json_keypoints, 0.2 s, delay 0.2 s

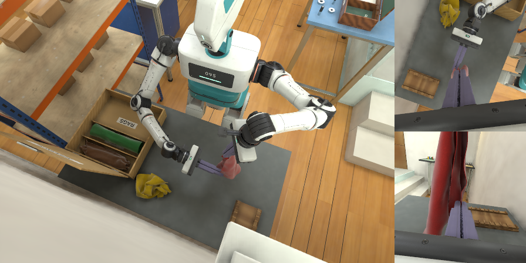R 485 175 952, 3 98 -17, 100 -4 0, 2. L 469 174 1182, 5 -25 -97, -88 -46 8, 2. Base. Camera 752 183 1983, -37 -16 -91, -35 94 -2
{"right": {"points": [481.1, 56.5, 972.4, 474.3, 175.0, 951.8, 496.2, 174.2, 951.7]}, "left": {"points": [463.4, 203.7, 1298.0, 459.2, 169.2, 1182.6, 478.6, 179.3, 1181.0]}, "base": [0.0, 0.0, 0.000]}

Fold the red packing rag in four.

{"right": {"points": [481.1, 56.5, 972.4, 475.3, 175.0, 951.8, 495.2, 174.3, 951.8]}, "left": {"points": [463.4, 203.7, 1298.1, 459.8, 169.5, 1182.6, 478.0, 179.0, 1181.1]}, "base": [0.0, -0.1, 0.000]}
